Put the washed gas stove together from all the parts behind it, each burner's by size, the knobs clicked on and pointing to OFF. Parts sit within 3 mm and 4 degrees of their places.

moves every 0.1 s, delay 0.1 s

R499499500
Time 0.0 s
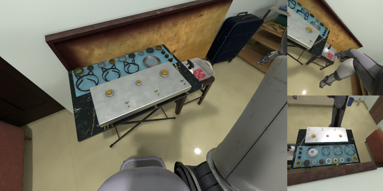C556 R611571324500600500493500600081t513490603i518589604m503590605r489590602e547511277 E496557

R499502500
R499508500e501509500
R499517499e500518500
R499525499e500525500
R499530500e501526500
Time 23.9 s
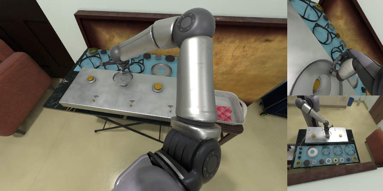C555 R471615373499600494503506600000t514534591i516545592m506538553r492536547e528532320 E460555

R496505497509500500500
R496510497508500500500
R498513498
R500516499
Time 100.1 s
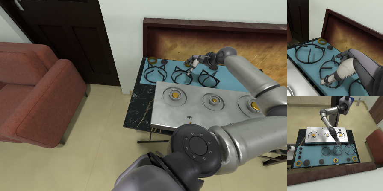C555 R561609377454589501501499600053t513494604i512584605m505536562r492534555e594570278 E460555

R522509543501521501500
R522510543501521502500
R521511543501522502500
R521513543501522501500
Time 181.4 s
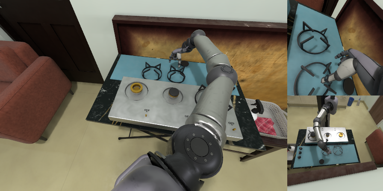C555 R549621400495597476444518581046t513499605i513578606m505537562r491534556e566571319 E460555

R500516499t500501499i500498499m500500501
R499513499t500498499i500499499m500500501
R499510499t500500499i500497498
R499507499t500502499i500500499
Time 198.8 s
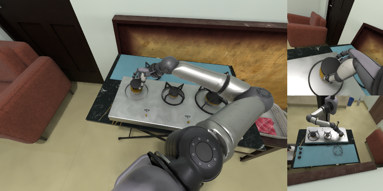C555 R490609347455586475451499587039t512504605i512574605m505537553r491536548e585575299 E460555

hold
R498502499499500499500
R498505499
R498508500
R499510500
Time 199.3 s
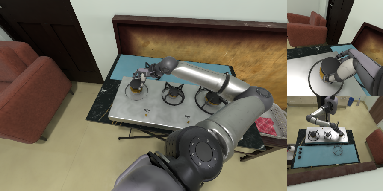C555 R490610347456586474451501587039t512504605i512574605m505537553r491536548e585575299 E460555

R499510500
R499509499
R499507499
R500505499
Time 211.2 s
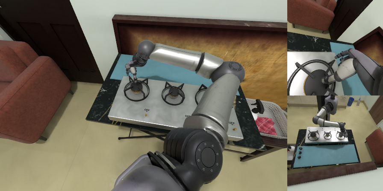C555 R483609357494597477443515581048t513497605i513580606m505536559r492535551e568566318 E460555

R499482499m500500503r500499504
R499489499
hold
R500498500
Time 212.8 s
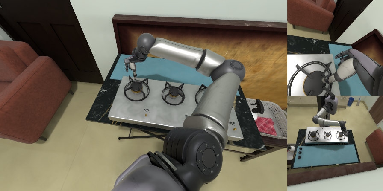C555 R482603358494597477443516581047t513499605i513580606m505536562r492533555e567565318 E460555

B493495500
B485489500
B477484500
B469479500
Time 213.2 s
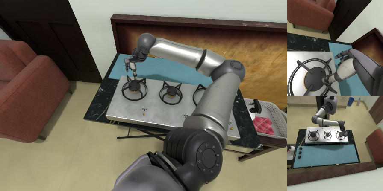C555 R483603358494597477443516581047t513499605i513580606m505536562r492533555e567565318 E460555

B463474500
B457470500
B452467499
B449465499
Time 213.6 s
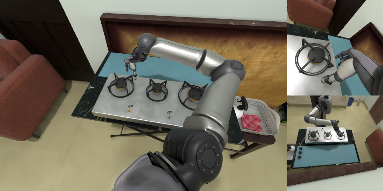C555 R483603358494597477443516581047t513499605i513580606m505536562r492533555e565565319 E460555

B446463500
B444461500
B443461500
B444461499
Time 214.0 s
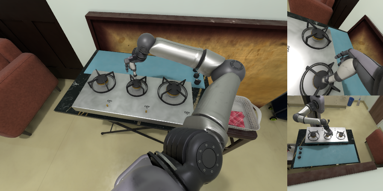C555 R483603358494597477443516581047t513499605i513580606m505536562r492533555e564565319 E460555

B446462499
B449464500
B452467500
B457471500
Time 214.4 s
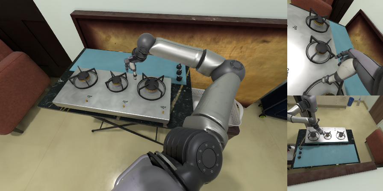C555 R482603358494597477443515581047t513499605i513580606m505536562r492533555e564565319 E460555

B463475500
B470479500
B476483500
B484489500
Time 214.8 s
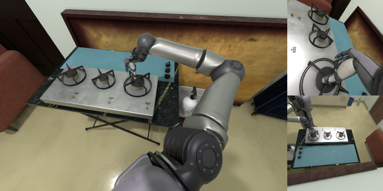C555 R482603358494597477443515581047t513499605i513580606m505536562r492533555e565565319 E460555

B492495500
hold
hold
hold
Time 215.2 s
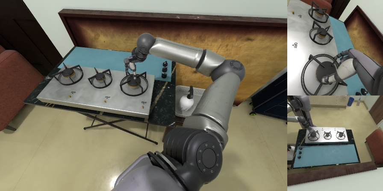C555 R482603358494597477443515581047t513499605i513580606m505536562r492533555e567565318 E460555

hold
hold
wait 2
Rm500500501
Rt500498500i502503500m499501512r500499505
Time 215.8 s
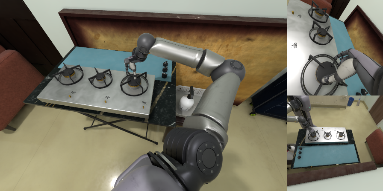C555 R482603358494597477443516581047t513499605i513580606m505536562r492533555e567565318 E460555

Rt500494499i503506499m498510529r499503524
Rt500492499i505508499m498536540r498527544
Rt500493499m499547531r496550541
Ri502504499m500543515r498550524
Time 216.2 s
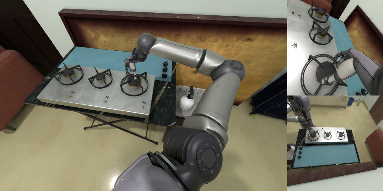C555 R482603358494597477443516581059t512494604i515585605m504545591r491535579e567565318 E460555

Rm500525502r500531506
Rt500499500m500511500r501517498
Rt501500500i500499500m500501499r501506498
R504496503t500508501i500491501m500489500r500493498
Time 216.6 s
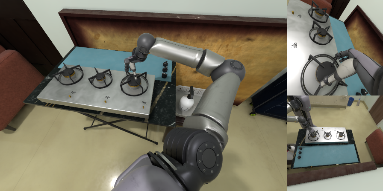C555 R482603358494597477443516581081t512490603i517587605m503588605r489585604e567565318 E460555

R510490508501499500500t500512501i500489500
R522490518503499499500t500513501m500488500r500488500
R534495528505498499500t500512500m500488500r500488500
R543503537506498499500t500512500i500494499m500488500r500487500
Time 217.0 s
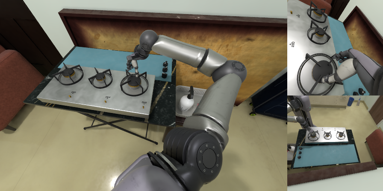C555 R486601361494597478442514580063t513500605i517575606m503577605r490578602e568565317 E460555

R547509540506497499500t500512500i500489500m500488500r500488500
R547513540506497498500t500511500i500488500m500489500r500489500
R547516540506497498500t500510500i500488500m500495500r500495500
R547518540506498498500t500503500i500495500m500495500r500495500
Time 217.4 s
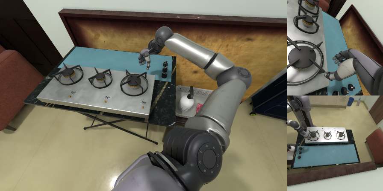C555 R502603375496599485440510579038t513514605i517566605m503563605r490563602e573569314 E460555

R546520539507498498500t500503500i500495500r500498500
R545522538507498498500t500503499
R545525538506497498500t501513497i500492498m500496498
R542526536506498499500t500505499i500497499m500499499
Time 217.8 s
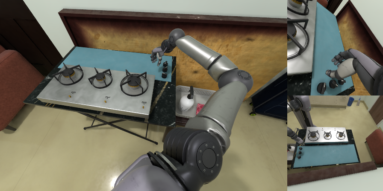C555 R519611390498600492438505578027t513519605i517559605m503558605r490559602e574570313 E460555

R536526531505498499500t500499500i500501500m500501500
R527524523505499499500
R518520515t500496501
R510515508502499499500t500498501
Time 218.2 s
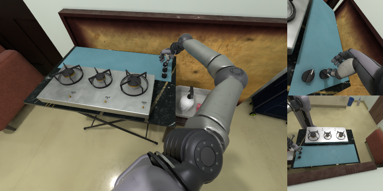C555 R533620402499600498436501576022t513523604i517557605m503558605r490559602e571570315 E460555

hold
hold
hold
hold
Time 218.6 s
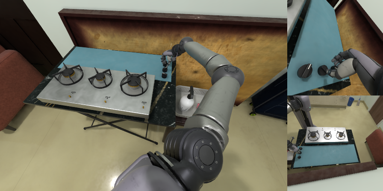C555 R535625404500600500435500576025t513521605i517558605m503558605r490559602e569570317 E460555

hold
hold
R499499498
hold
hold
R499499499
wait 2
R499505500
R499512500
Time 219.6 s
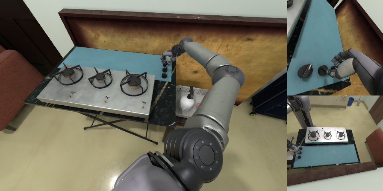C555 R535625404500600500435500576025t513521605i517558605m503558605r490559602e570570316 E460555

R499517500
R500518500
R500516500
R500513499
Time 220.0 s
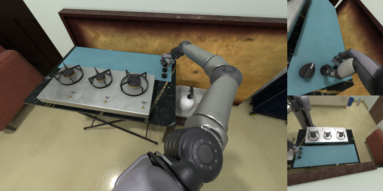C555 R535630404500600500435500576025t513521605i517558605m503558605r490559602e568570317 E460555

R499510499
R499507499
hold
hold
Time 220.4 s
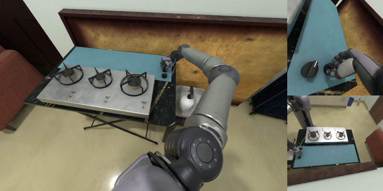C555 R535634404500600500435500576025t513521605i517558605m503558605r490559602e567571318 E460555

hold
R500500499500499500500t500505500i500497500m500496500r500496500
Rt500506500i500496500m500495500r500495500
R500500499500499500500r500495500
Rt500505500i500496500m500495500r500495500
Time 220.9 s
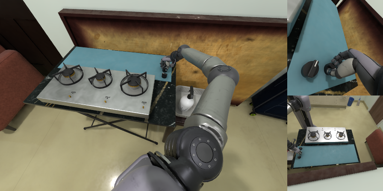C555 R535635404500600500434500575020t513524605i517556605m503556605r490556602e567571318 E460555

Rt500505500i500496500m500495500r500495500
Rt500505500i500496500m500495500r500495500
Rt500500499i500496500m500495500r500495500
Ri500496500m500500499r500495500
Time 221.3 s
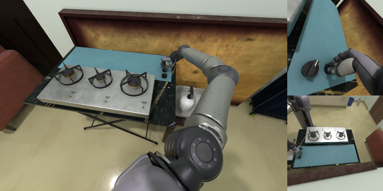C555 R535635404500600500434500575010t513528605i517551605m503550605r490550602e567571319 E460555

Rt500499499i500495500m500501499r500500499
Rt500507498i500499499m500499499r500499500
Rt501513497i500498498m500497499
R500499499t501517495i500495497m500495499r500499500
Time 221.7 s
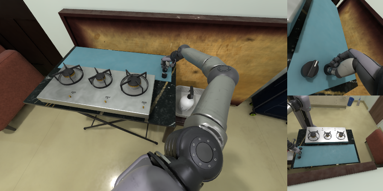C555 R535635404500600500434500575010t513526604i517549606m503550605r489548602e567571319 E460555

R500493499t501515496r500498499
R499485499t500512497i500493498r500497499
R496472498501499500500
R492462496t500512496i500492498
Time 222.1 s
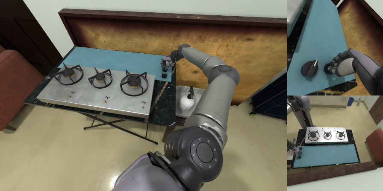C555 R535633404500600500434500575007t513530604i517550605m503549605r489548602e567571318 E460555

R482455491500497500500
R472453486500496500500
R462456481500495500500
R456460478500494500500
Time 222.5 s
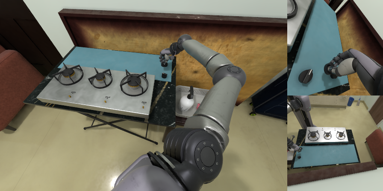C555 R530619402500600500432500573007t514529605i518550605m503549605r489547602e570569316 E460555

R451467475500493500500
R448472474500493500500
R446478473500492500500
R444481473499492500500e488493509
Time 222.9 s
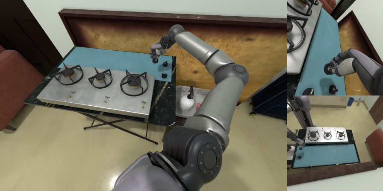C555 R513606394500600501426500567007t514529605i518550605m503549605r489547602e570567316 E460555

R444484472499492500500
R443487472500492501500
R443489472500492501500
R443491472500492500500
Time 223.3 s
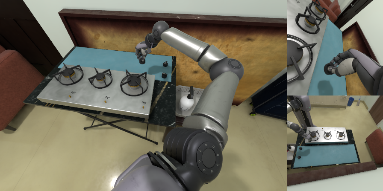C555 R493600384500600500420500560007t514529605i518550605m503549605r489547602e565564319 E460555

R442492472500492500500
R442493472500492500500t499512496m501495498r501497499
R443495471500492501500
R443497471500492501500
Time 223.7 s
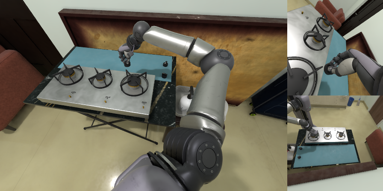C555 R472597374500600500414500551007t514529605i518550605m503548605r489547602e556558324 E460555

R443498471500492500500e463490510
R442499472500492500500e458492510
R442501472500492500500
R443502472500492501500
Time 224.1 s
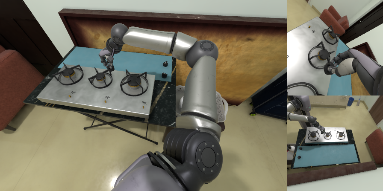C555 R452596364500600500409500542007t514529605i518550605m504548605r490546602e542554327 E460555

R443503471500492501500
R443504471500492500500
R443506471500492500500e449502499
R443507471500492500500
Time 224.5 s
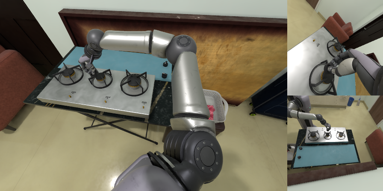C555 R431598354500600500406500533007t514529605i518550605m504548605r490546602e525551329 E460555

R444511472500492501500
R445512473501492501500
R451515475501493501500
R458517478501494500500
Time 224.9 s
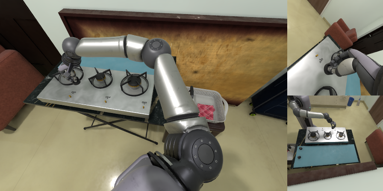C555 R411602344500600500403500523007t514529605i518550605m504548605r490546602e507553326 E460555

R470518484500496500500e471517491
R482516490500497500500e482513494
R492511495e493510498
Re498502499
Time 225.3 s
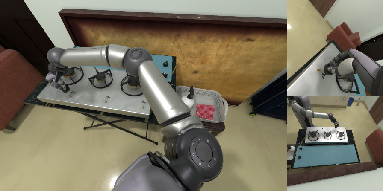C555 R399608338500600500402501517007t514529605i518550605m504548605r490546602e495558323 E460555

hold
hold
hold
hold
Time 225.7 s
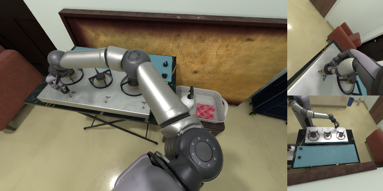C555 R398610337500600500401500517007t514529605i518550605m504548605r490546602e494558322 E460555

hold
hold
R501499500
hold
Rt498512496
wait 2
R501500498500499500500
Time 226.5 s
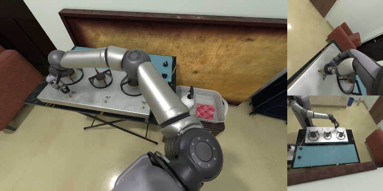C555 R398610338500600500401500517007t513529605i518550605m504548605r490546602e494558322 E460555

R501501497500497500500
R502503495500495500500
R502504495500495500500
R502504495499494499500
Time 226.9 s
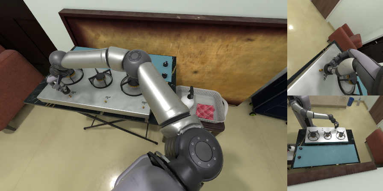C555 R398611337500600500401500513007t513529605i518550605m504548605r490546602e494559323 E460555

R502504495499494499500
R502505495500495499500
R502506496500496500500
R502505496500497500500
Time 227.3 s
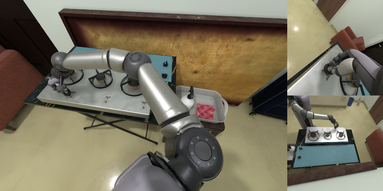C555 R399613335501600499400501506007t513529605i518550605m504548605r490546602e495561323 E460555

R502505497500497499500
R502505497500497499500
R501506497
R501506498
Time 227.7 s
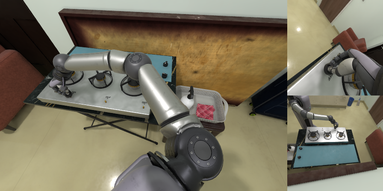C555 R400615335502600499400502502007t513529605i518550605m504548605r490546602e495562323 E460555

R501506498500499500500
R500506499
R500506499
R500505499
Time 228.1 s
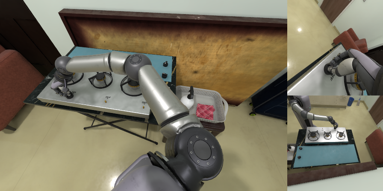C555 R400617334502600499400502501007t513529605i518550605m504548605r490546602e495563324 E460555

hold
hold
hold
R500505499
R500510499t498511496m500495497
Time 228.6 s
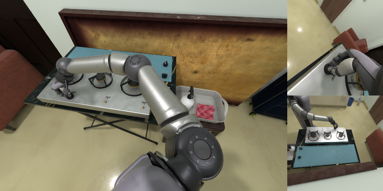C555 R400619334502600499400502501007t513529605i518550605m504548605r490546602e495564324 E460555

R500515499
R500520499
R500522500t501514496i499495498m500498500r500499500e499512500
R500523499e498514501
